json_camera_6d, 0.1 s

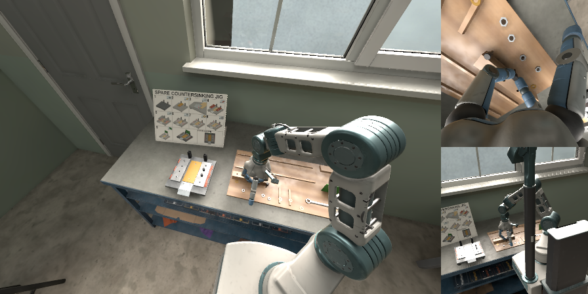R 156 157 770, 0 67 74, -97 -18 16, 7, tips 0 -12 157, 113 0 147, 0 14 157, -113 0 147. Base. Camera 728, 0 -67 -74
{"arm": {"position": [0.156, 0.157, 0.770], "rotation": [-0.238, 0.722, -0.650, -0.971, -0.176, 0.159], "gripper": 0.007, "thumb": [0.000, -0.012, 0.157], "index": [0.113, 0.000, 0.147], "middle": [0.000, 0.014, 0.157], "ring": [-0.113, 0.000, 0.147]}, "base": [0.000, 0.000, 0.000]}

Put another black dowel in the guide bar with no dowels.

{"arm": {"position": [0.156, 0.157, 0.770], "rotation": [-0.238, 0.722, -0.650, -0.971, -0.177, 0.159], "gripper": 0.000, "thumb": [0.000, -0.003, 0.151], "index": [0.106, 0.000, 0.152], "middle": [0.000, 0.000, 0.150], "ring": [-0.106, 0.000, 0.152]}, "base": [0.000, 0.000, 0.000]}
